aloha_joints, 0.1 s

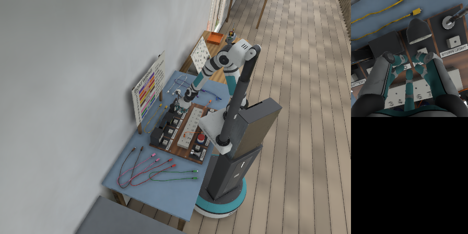R joints -29 18 141 34 1 121, 424 203 917, 30 18 -94, -54 -78 -32, 27, tips 0 -21 147, 21 -7 146, 13 17 147, -13 18 146, -20 -7 147. Torso joints 725. Base. Camera -569 867 2196, 55 -35 -76, -49 -87 4
[-0.498, 0.314, 2.456, 0.590, 0.024, 2.114, 0.17, 0.000, -0.021, 0.147, 0.021, -0.007, 0.146, 0.013, 0.017, 0.147, -0.013, 0.018, 0.146, -0.020, -0.007, 0.147, 0.725, 0.000, 0.000, 0.000]

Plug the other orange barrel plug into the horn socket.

[-0.480, 0.329, 2.477, 0.830, -0.073, 1.909, 0.17, 0.000, -0.021, 0.147, 0.021, -0.007, 0.146, 0.013, 0.018, 0.147, -0.013, 0.018, 0.146, -0.020, -0.006, 0.146, 0.725, 0.000, 0.000, 0.000]
